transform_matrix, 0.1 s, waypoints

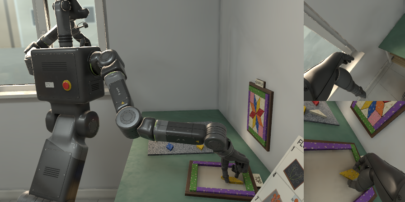R -61 -757 25, 1 0 -100, 82 -58 1, 22, tips 15 21 125, 15 72 125, 7 44 70, -10 41 63, -21 40 57. L 386 199 479, 0 0 -100, -100 0 0, 96, tips 15 12 123, 21 -106 124, 4 -106 125, -13 -107 122, -28 -104 102. Base. Camera -929 -822 527, 89 39 -23, 39 -92 -4
right matrix: 0.578 0.816 0.010 -0.061 0.816 -0.578 -0.002 -0.757 0.004 0.009 -1.000 0.025; gripper: 0.022; thumb: 0.015 0.021 0.125; index: 0.015 0.072 0.125; middle: 0.007 0.044 0.070; ring: -0.010 0.041 0.063; little: -0.021 0.040 0.057
left matrix: 0.001 -1.000 0.003 0.386 -1.000 -0.001 -0.001 0.199 0.001 -0.003 -1.000 0.479; gripper: 0.096; thumb: 0.015 0.012 0.123; index: 0.021 -0.106 0.124; middle: 0.004 -0.106 0.125; ring: -0.013 -0.107 0.122; little: -0.028 -0.104 0.102
base: 0.000 0.000 0.000

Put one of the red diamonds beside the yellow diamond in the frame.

right matrix: 0.578 0.816 0.010 -0.038 0.816 -0.578 -0.002 -0.755 0.004 0.009 -1.000 0.096; gripper: 0.033; thumb: 0.015 0.013 0.125; index: 0.015 0.079 0.125; middle: 0.007 0.044 0.074; ring: -0.010 0.041 0.065; little: -0.021 0.040 0.059
left matrix: 0.001 -1.000 -0.002 0.386 -1.000 -0.001 0.000 0.198 0.000 0.002 -1.000 0.479
